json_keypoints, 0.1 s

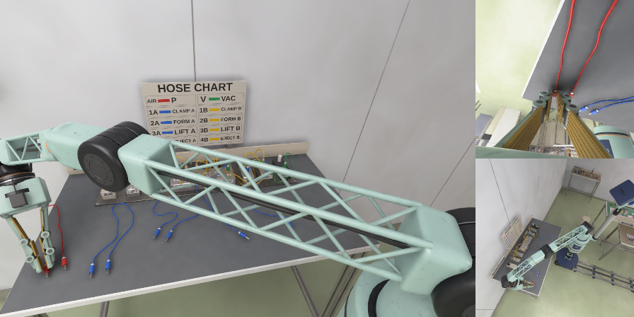R 840 -453 30, -22 62 -75, -94 -35 -1, 12. Base. Camera 434 107 721, -23 -80 -56, -97 25 5
{"arm": {"points": [867.5, -527.6, 120.2, 855.5, -447.6, 30.1, 825.4, -458.9, 29.8]}, "base": [0.0, 0.0, 0.000]}

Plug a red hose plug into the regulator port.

{"arm": {"points": [866.9, -524.6, 134.7, 849.9, -449.8, 41.9, 831.1, -456.7, 41.9]}}
